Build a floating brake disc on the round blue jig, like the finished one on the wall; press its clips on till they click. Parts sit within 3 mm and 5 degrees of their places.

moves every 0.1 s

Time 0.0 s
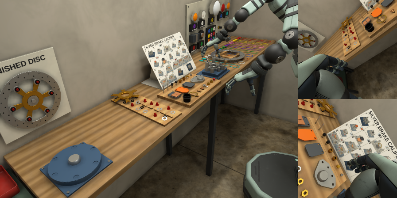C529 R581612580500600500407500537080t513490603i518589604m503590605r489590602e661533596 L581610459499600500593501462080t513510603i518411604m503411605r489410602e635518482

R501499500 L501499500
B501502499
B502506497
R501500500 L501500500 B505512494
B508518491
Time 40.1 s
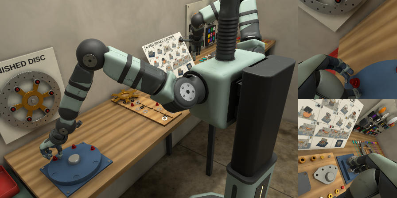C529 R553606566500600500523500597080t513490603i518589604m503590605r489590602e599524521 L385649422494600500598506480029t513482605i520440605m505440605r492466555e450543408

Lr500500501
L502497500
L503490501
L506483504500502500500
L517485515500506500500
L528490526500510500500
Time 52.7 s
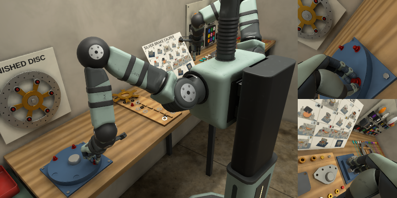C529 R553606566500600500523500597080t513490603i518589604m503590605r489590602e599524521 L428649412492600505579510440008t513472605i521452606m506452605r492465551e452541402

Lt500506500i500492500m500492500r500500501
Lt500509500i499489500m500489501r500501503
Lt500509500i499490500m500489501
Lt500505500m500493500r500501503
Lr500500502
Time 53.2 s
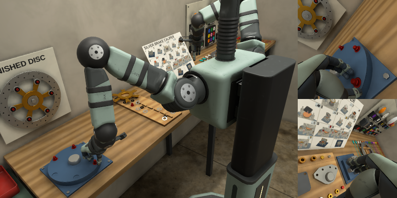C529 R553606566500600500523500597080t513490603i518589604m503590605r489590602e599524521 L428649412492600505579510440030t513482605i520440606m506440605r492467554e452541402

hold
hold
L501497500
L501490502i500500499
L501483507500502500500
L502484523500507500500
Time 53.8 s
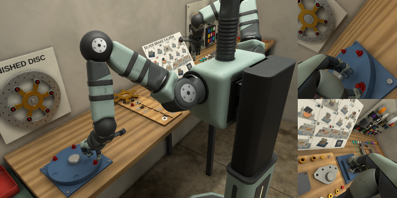C529 R553606566500600500523500597080t513490603i518589604m503590605r489590602e599524521 L428644415492600505578510438030t513482605i520439605m506439605r492466555e454537405

L502490539499511500500
L502495549499513499500
L503498553499514499500
L504500553499515499500
L506500552499515499500
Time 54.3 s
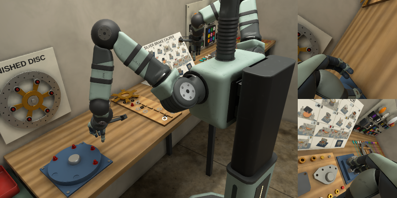C529 R553606566500600500523500597080t513490603i518589604m503590605r489590602e599524521 L430642443495600505559507419030t513482605i520439605m506439605r492466555e459533424

L507499552499515500500
L508499552499515500500
L510499552499514499500
L511500551499514499500
L512499551500515500500e515506533
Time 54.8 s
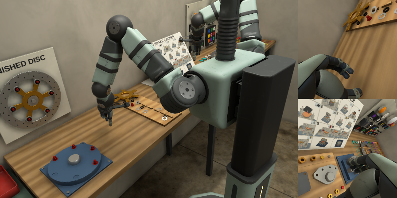C529 R553606566500600500523500597080t513490603i518589604m503590605r489590602e599524521 L435642469497600503537504407030t513482605i520439605m506439605r492466555e467534444

L513499550500515500500
L515500550499514499500
L515499550499514499500
L516499550499515500500
L518499549500515500500
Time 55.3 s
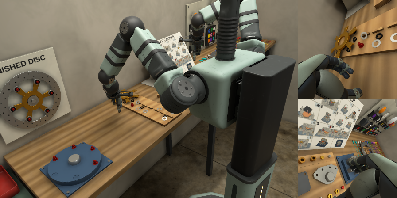C529 R553606566500600500523500597080t513490603i518589604m503590605r489590602e600524521 L444642498498600502509502400030t513482605i520439605m506439605r492466555e476538458

L520500549500514499500
L520500548499514499500
L520503544499514499500
L518506539500512500500
L513511526500508500500
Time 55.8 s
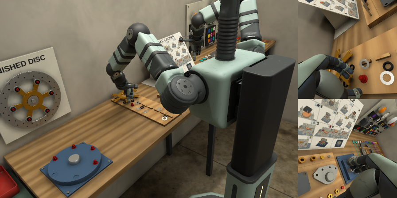C529 R553606567500600500523500597080t513490603i518589604m503590605r489590602e600524521 L456644523500600500483500401030t513482605i520439605m506439605r492466555e480546467

L508513513500505500500
L503509505
hold
hold
hold
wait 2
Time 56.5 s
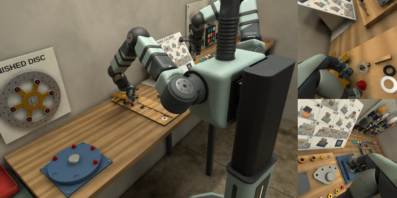C529 R553606567500600500523500597080t513490603i518589604m503590605r489590602e600524521 L458648527500600500479500402030t513482605i520439605m506439605r492466555e480550470

L500499498
L499499497
hold
hold
L501500499
hold
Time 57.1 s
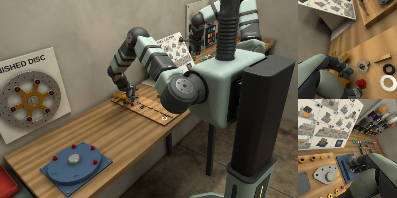C529 R553606567500600500523500597080t513490603i518589604m503590605r489590602e600524521 L457648527500600500479500402030t513482605i520439605m506439605r492466555e480550470

L501502499
L501506497
L501509497
L501509498
L501506499
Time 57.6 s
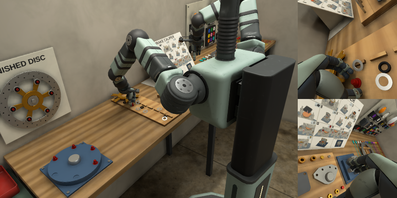C529 R553606567500600500523500597080t513490603i518589604m503590605r489590602e600524521 L458652526500600500479500402030t513482605i520439605m506439605r492466555e479552470

hold
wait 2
Lt500496500i500503500m500503500
Lt500494500i500504500m500505500
hold
Lt500495500i500504500m500505500
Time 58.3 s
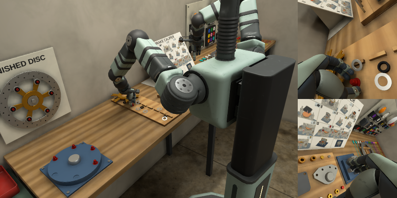C529 R553606567500600500523500597080t513490603i518589604m503590605r489590602e600524521 L458652526500600500479500402022t513478605i520443605m506443605r492466555e479552471

Lt500496500i500504500m500505500
Lt500496500i500504500m500505500
Lt500495500i500504500m500505500
Lt500495500i500504500m500505500
Lt500495500i500504500m500505500
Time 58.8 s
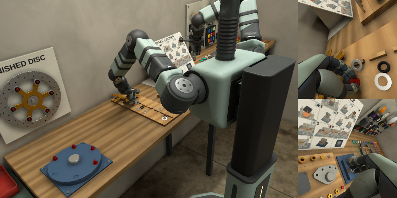C529 R553606567500600500523500597080t513490603i518589604m503590605r489590602e600524521 L458652526500600500479500402010t513472605i520448605m506450605r492466555e479552471

Lt500498500i500504500m500505500
Lt500500499i500504500m500500499
L500500498i500504500
Li500505500m500499499
Lt500496499i499500500m500502500
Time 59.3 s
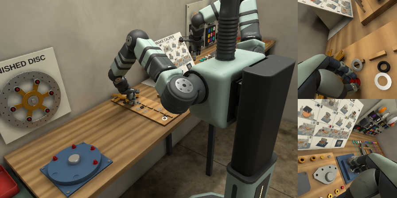C529 R553606567500600500523500597080t513490603i518589604m503590605r489590602e600524521 L458652526500600500479500402007t513472604i521453606m506451605r492466555e479552471

Lt500494499i499500499m499503500r500500498
L500500499
Li499501499r500500497
hold
L500498499r500499498
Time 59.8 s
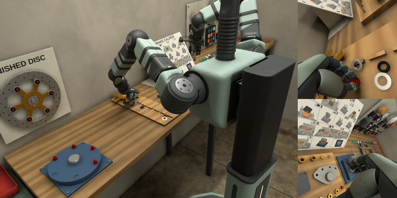C529 R553606566500600500523500597080t513490603i518589604m503590605r489590602e600524521 L458652526500600500479500402005t513470604i520452605m505452605r492466552e479552471

L500494499
L500488499
L500481498
L497478490500497500500
L491479476501490500500
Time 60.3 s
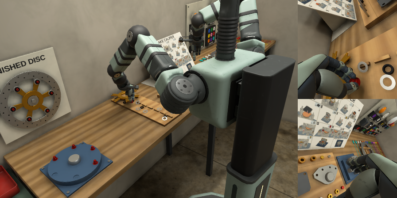C529 R553606567500600500523500597080t513490603i518589604m503590605r489590602e600524521 L457645525500600500480500402005t513470604i519452605m505452606r492465551e481547468

L485485463501485500500
L482493454500483501500t500497499i500502499m500503498e501483487
L481498450500482501500e498487487
L481499450501482501500
L482499451501482501500
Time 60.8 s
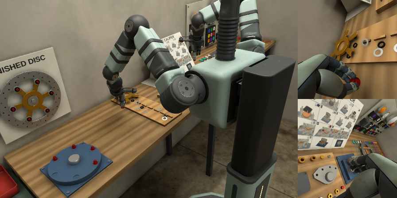C529 R553606567500600500523500597080t513490603i518589604m503590605r489590602e600524521 L447641501499600501513502401005t513470604i520452605m505453605r492465551e480537459

L483499450500481501500
L484500450500482501500
L484500450500482501500
L484499450500482501500
L484499450500482501500
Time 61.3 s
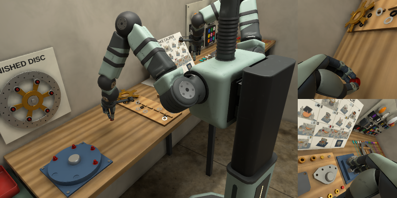C529 R553606566500600500523500597080t513490603i518589604m503590605r489590602e600524521 L436641474497600502546503411005t513470604i520453605m505453605r492465551e473532449

L485500450500482500500
L486499450501482500500e487499479
L486499450501482501500
L487499450500482501500
L487499449500481501500
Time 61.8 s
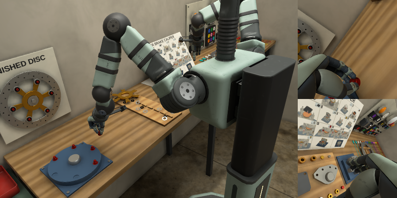C529 R553606566500600500523500597080t513490603i518589604m503590605r489590602e600524521 L427641446495600502574504433005t513470604i520453605m505453605r492465551e465531435

L488499449500481501500
L488499450500482501500
L488499450500482501500
L489500449500482501500
L489500449501482501500
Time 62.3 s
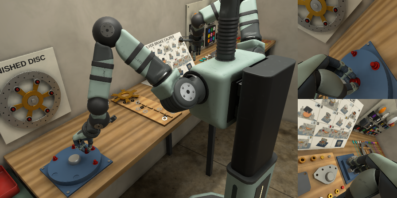C529 R553606566500600500523500597080t513490603i518589604m503590605r489590602e600524521 L420641421494600500591506460005t513470604i520453605m505453605r492465551e460532422

L490501451501482501500
L492503454500483501500t499496499i500501500
L494507464499487501500
L497512477500492501500
L499510488500495501500
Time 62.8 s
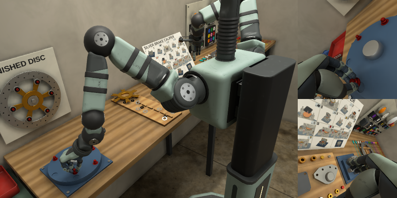C529 R553606566500600500523500597080t513490603i518589604m503590605r489590602e599524521 L414645397493600500599507489005t512470604i520452605m505452605r492465551e455537412

L500505496
L501500500
hold
hold
hold
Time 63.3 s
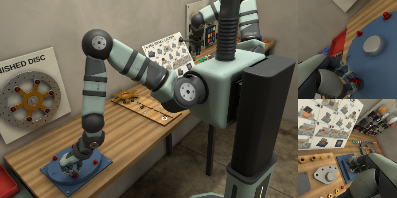C529 R553606566500600500523500597080t513490603i518589604m503590605r489590602e599524521 L413646396492600499599508491005t512470604i520452605m505452605r492465551e454538412

hold
L502499501
hold
hold
hold
L502502500498500499500
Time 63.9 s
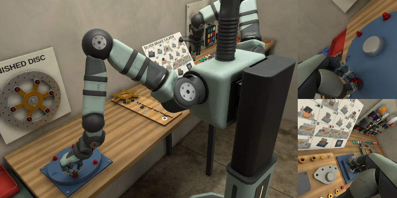C529 R553606566500600500523500597080t513490603i518589604m503590605r489590602e599524521 L414646396492600499599508491005t512470604i520452605m505452605r492465551e454538412

L502504501497500498500
L502505501498500498500
L501505500
L501503499
hold
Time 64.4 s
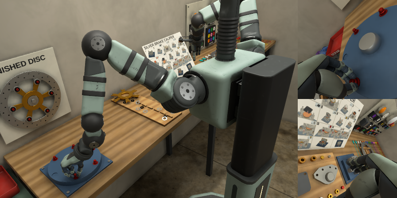C529 R553606566500600500523500597080t513490603i518589604m503590605r489590602e599524521 L414649396495600496599505491005t512470604i520453605m505452605r492465551e453539414

hold
hold
Lt501497499m500502499
Lt500499500m500501500
Lt500501500i500499500m500499500
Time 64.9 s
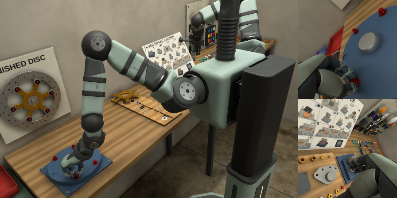C529 R553606566500600500523500597080t513490603i518589604m503590605r489590602e599524521 L414649396495600496599505491005t512470604i520453605m505452605r492465551e453539414

hold
Lt500501500i500499500m500499500
Lt500501500i500498500m500498500
Lt500503500i500497500m500497500
Lt500507500i500493500m500493500r500500501
Lt501509500i500490500m500490500r500501503
Lt501508500
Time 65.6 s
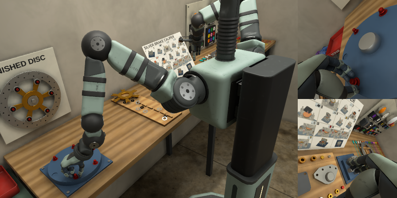C529 R553606566500600500523500597080t513490603i518589604m503590605r489590602e599524521 L414649396495600496599505491019t512477605i520445605m505445605r492465552e453539414

Li500494500r500501503
hold
hold
hold
L502497500
L502487500
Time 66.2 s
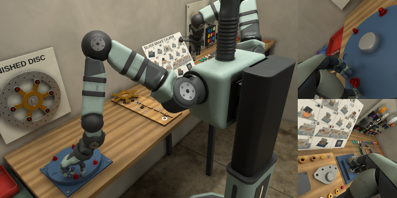C529 R553606566500600500523500597080t513490603i518589604m503590605r489590602e599524521 L414649396495600496599505491029t513482605i520439605m505440605r492466555e453539414

L501475500
L501466500
L502464500
L501469500
L501478500
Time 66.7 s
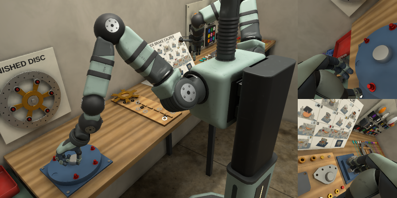C529 R553606566500600500523500597080t513490603i518589604m503590605r489590602e599524521 L414632396495600496599505491029t513482605i520439605m505440605r492466555e464528419

L500489499
L500496499
hold
hold
B500501499
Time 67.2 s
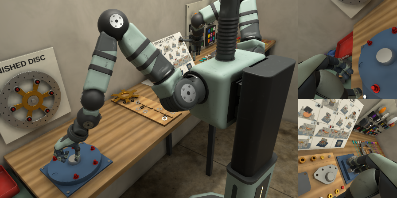C529 R553606566500600500523500597080t513490603i518589604m503590605r489590602e599524521 L414630396495600496599505491029t513482605i520439605m505440605r492466555e466526420

B494504489
B484509472
B475514456
B472516451
B474515456
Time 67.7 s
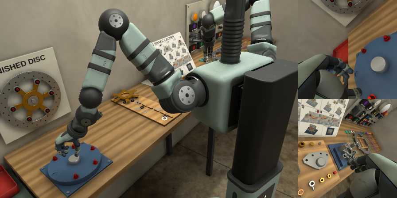C529 R571606556500600500534500594080t513490603i518589604m503590605r489590602e611524505 L412629403494600497598505479029t513482605i520439605m505440605r492466555e467526421

B482510469
hold
hold
hold
hold
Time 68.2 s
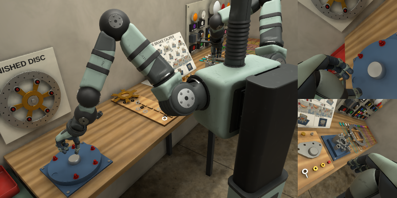C529 R577606551500600499539500592080t513490603i518589604m503590605r489590602e615524498 L411630407494600497596505474029t513482605i520439605m505440605r492466555e467526422

hold
hold
hold
hold
hold
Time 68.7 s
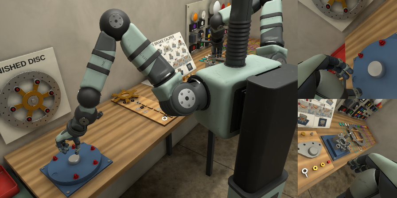C529 R578606550500600500539500592080t513490603i518589604m503590605r489590602e616524498 L412630406494600497596505474029t513482605i520439605m505440605r492466555e467526421

hold
L506500508500506500500
L511501517500512500500
L513502524500515500500
L515502528500517500500
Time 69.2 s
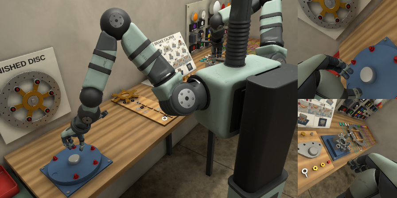C529 R578606550500600500539500592080t513490603i518589604m503590605r489590602e616524498 L415630414494600498591505460029t513482605i520439605m505440605r492466555e468526421

L516502529499518499500
L516502529500519499500
L516502527500519500500
L517503526500518500500
L517502527500518499500
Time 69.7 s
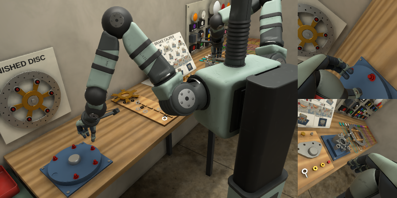C529 R578606550500600500539500592080t513490603i518589604m503590605r489590602e616524498 L424632429494600499572504430029t513482605i520439605m505440605r492466555e469525422

L517502527500519499500
L518502526500519499500
L519503526500518500500
L519503525500518500500
L519502525499518499500
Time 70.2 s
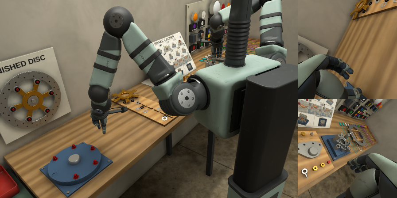C529 R578606550500600500539500592080t513490603i518589604m503590605r489590602e616524498 L434634444494600500543503410029t513482605i520439605m505440605r492466555e469526425

L519502525499518499500
L519502524500519500500
L520503524500519500500
L520503523500518499500e503505517
L521502523500518499500e504505517
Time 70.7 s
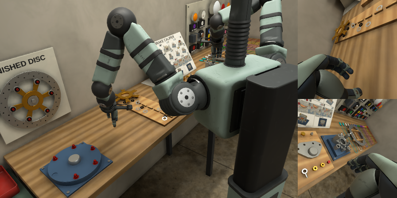C529 R578606550500600500539500592080t513490603i518589604m503590605r489590602e616524498 L445635458495600501508501400029t513482605i520439605m505440605r492466555e471527432

L521502523500518499500
L521502523500518500500
L522503522500518500500
L522502522500518499500
L522502522500518499500
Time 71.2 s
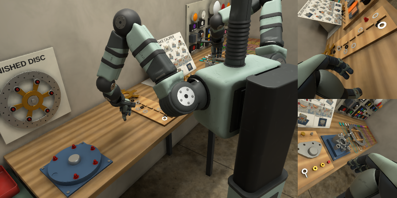C529 R578606551500600500539500592080t513490603i518589604m503590605r489590602e616524498 L456637469496600501477500403029t513482605i520439605m505440605r492466555e474529440

L522502521500519500500
L523503521500519500500
L524503521500518499500
L524502520499518499500
L524502520499518500500
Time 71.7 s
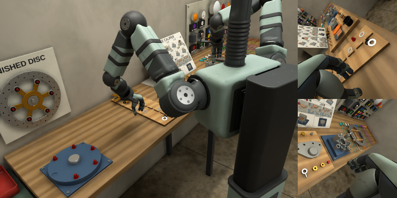C529 R578606551500600500539500592080t513490603i518589604m503590605r489590602e616524498 L471639483498600501441500419029t513482605i520439605m505440605r492466555e479533448

L524502520500518500500
L525502519500518499500
L525502518500518499500
L525503518500518499500
L526503519500519499500
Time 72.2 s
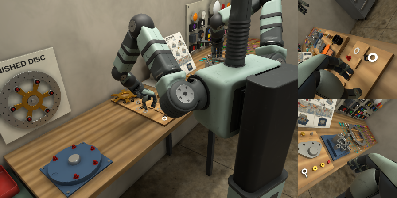C529 R578606551500600500539500592080t513490603i518589604m503590605r489590602e616524498 L485640493499600501417499444029t513482605i520439605m505440605r492466555e485537456

L526503518500519499500e513513518
L526502517500518500500e513513517
L527502517500518500500
L527503517500518499500
L527506516500518499500
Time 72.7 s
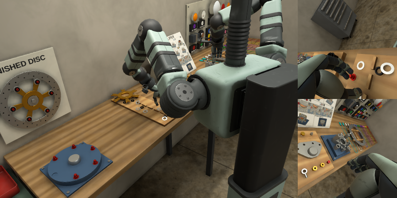C529 R578606551500600500539500592080t513490603i518589604m503590605r489590602e616524498 L500642503500600500403500477029t513482605i520439605m505440605r492466555e492543465

L525509514500517499500
L519513510500514500500e498518510
L512514506500509500500
L505509502500504500500
hold
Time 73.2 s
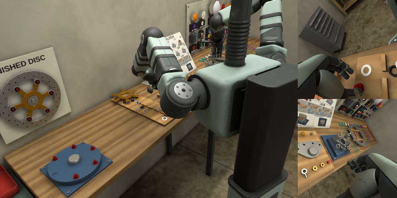C529 R578606551500600500539500592080t513490603i518589604m503590605r489590602e616524498 L509648509500600500400500499029t513482605i520439605m505440605r492466555e493551470

hold
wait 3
L499500498
hold
hold
hold
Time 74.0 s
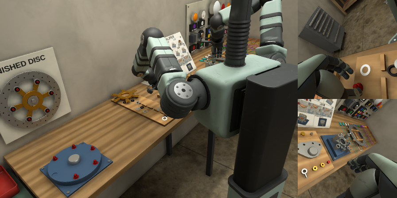C529 R578606551500600500539500592080t513490603i518589604m503590605r489590602e616524498 L509648509500600500400500499029t513482605i520439605m505440605r492466555e493551470

L499503502
L498507506
L498509505
L499508501
L499504499
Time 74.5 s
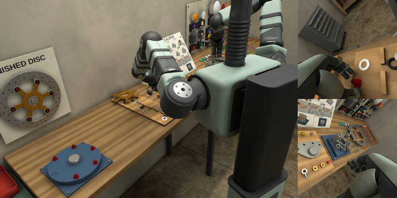C529 R578606551500600500539500592080t513490603i518589604m503590605r489590602e616524498 L508652511500600500400500499029t513482605i520439605m505440605r492466555e492555471

hold
hold
hold
L500500499t500497500i500501500m501501500
Lt500494500i500504500m501505500
hold
